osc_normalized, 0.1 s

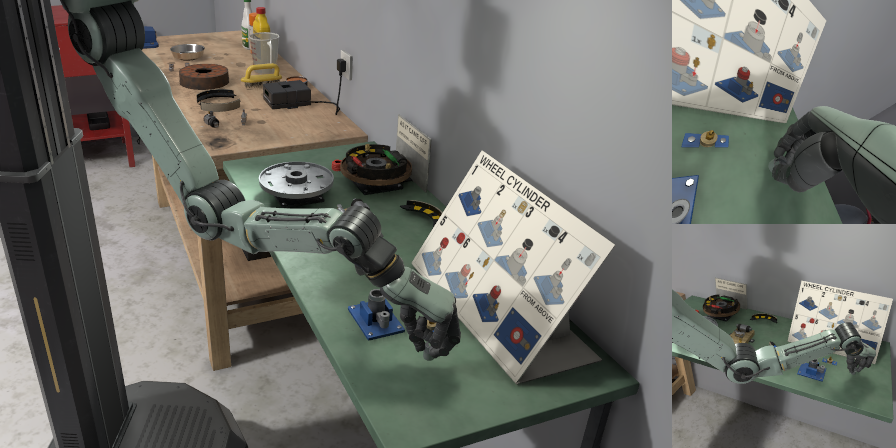R 724 -346 939, 7 -1 -100, 98 -21 7, 9, tips 20 43 148, 31 72 150, 8 70 150, -13 51 68. Base. Camera 601 -1313 1728, -4 87 -49, 100 6 2

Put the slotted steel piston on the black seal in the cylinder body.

[-0.021, 0.031, 0.027, -0.007, -0.001, 0.028, 1.00, 0.000, 0.000, 0.000, 0.000, 0.000, 0.000, 0.000, 0.000, 0.000, 0.000, 0.000, 0.000, 0.000, 0.000, 0.000]
